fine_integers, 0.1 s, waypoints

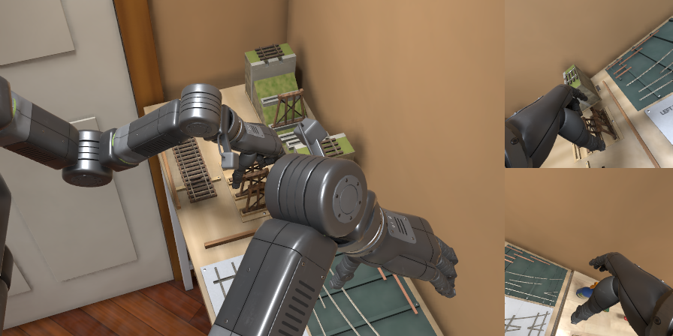R 571 -158 361, 0 0 -100, 100 0 0, 96, tips 15 -12 123, 21 106 124, 4 106 125, -13 107 122, -28 104 102. L 486 224 106, 0 0 -100, -98 -18 0, 62, tips 14 5 124, 15 -99 125, 6 -44 74, -10 -40 66, -22 -40 59. Base. Camera 365 -481 964, 9 64 -76, 99 -15 -1
57074,-15801,36057,-22194,-22203,30,9600,1497,-1203,12307,2111,10564,12424,396,10632,12533,-1253,10667,12163,-2814,10435,10223,48617,22364,10628,24074,-20159,-52,6203,1447,543,12445,1476,-9936,12534,618,-4385,7390,-993,-4045,6587,-2168,-3952,5918,0,0,0

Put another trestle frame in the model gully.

57090,-15793,36002,-22202,-22207,20,9600,1492,-1200,12307,2113,10562,12425,393,10631,12533,-1256,10666,12164,-2816,10434,10224,48617,22364,9628,23984,-20132,-95,5654,1447,43,12445,1476,-9336,12534,619,-4386,7401,-990,-4050,6507,-2143,-3946,5884,-55,57,2
